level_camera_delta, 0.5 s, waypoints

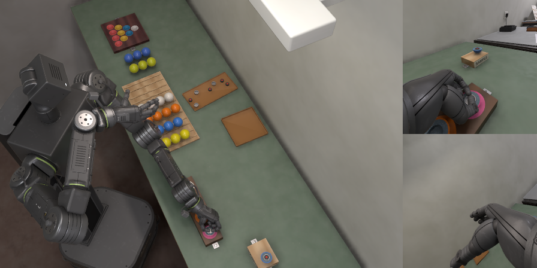R -223 1144 845, 35 28 90, 93 4 -37, 81, tips 13 -10 103, 18 89 104, 3 90 105, -11 90 102, -24 88 86. L -21 1698 602, 0 84 -55, -100 0 0, 0, tips 17 -32 88, 16 -47 88, 5 -36 60, -8 -34 53, -18 -33 48. Base. Camera 1729, -3 85 52, 100 3 0

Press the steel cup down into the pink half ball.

R502500498 L499481501501500501500t498504502i498496503m500500497r500500498l500500498 B500500500
